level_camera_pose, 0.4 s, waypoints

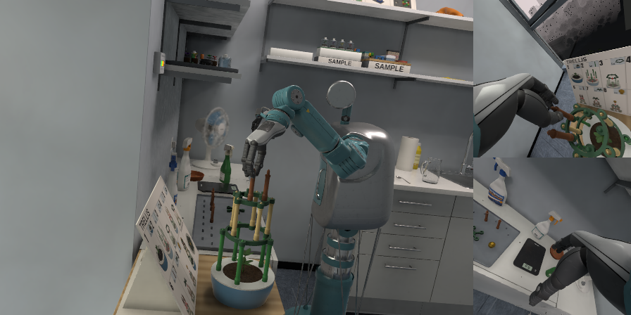R 179 259 1993, 0 100 0, -100 0 8, 96, tips 15 -12 123, 21 106 124, 4 106 125. L 72 234 982, -3 100 -2, 55 4 83, 18, tips 15 -30 124, 21 -63 125, 4 -63 125. Base. Camera 607, 2 20 98, 99 -12 0
R545565748500600500400500508096t500500500i500500500m500500500 L518558496497600498555504583018t500500500i500500500m500500500 B500500500

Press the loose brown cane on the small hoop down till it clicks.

L518557495497600497555504583017t500499500
